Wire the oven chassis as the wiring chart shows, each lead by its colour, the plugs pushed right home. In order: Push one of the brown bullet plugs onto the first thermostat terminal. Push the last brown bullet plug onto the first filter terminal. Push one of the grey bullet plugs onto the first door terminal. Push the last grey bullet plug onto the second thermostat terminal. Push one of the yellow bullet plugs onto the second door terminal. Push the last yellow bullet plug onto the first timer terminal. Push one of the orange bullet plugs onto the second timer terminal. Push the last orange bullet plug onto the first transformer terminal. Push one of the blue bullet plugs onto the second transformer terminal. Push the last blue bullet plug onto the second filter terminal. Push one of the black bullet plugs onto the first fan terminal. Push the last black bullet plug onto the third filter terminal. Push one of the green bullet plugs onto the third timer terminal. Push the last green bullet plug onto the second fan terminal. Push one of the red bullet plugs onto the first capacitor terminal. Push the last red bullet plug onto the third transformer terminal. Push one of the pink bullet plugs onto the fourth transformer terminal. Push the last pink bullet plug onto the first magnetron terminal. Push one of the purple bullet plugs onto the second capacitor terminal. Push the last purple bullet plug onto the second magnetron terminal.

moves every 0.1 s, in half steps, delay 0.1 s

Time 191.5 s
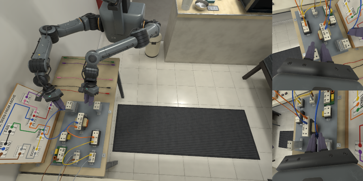C564 R377707314529578445404525485010e352657428 L422696319475579444412506546023e502638397

R473500515500504500500 B500500511
R471498516500506500500 B500500512
R467500518500506500500 B500500513
R463500519500506500500 B500500515
R462500521500506500500 B500500516
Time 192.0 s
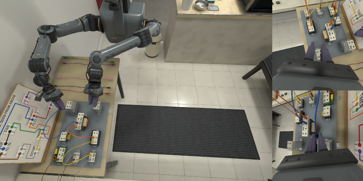C564 R377707315528578445404525486010e349657428 L431696317478579442409506542023e507638399

R460500523500506500500 B500500517
R456500525500508500500 B500500518
R454500525500508500500 B500500519
R452500527500508500500 B500500520
R450500528500508500500 B500500521
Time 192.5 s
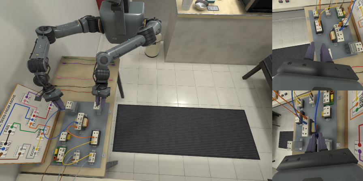C564 R377707315528578445404525486010e346658427 L443696314482579441407506535023e514638402

R448500530500508500500 B500500522
R447500531500508500500 B500500522
R445500530500510500500 B500500523
R445500531500510500500 B500500523
R444500532500508500500 B500500524
